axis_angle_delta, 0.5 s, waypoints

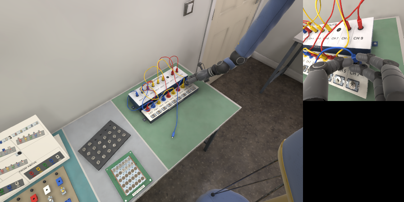R 448 -744 61, 71 -13 -70, -47 -82 -32, 0, tips 0 -12 160, 15 15 162, -15 0 157. Base. Camera 494 119 921, 15 -60 -79, -98 -20 -4

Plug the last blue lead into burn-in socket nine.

position: -0.3 0.1 -0.1; thumb: 0.0 1.4 -0.9; index: 0.0 -1.9 -1.1; middle: 0.0 -0.3 -0.3
base: 0.0 0.0 0.0
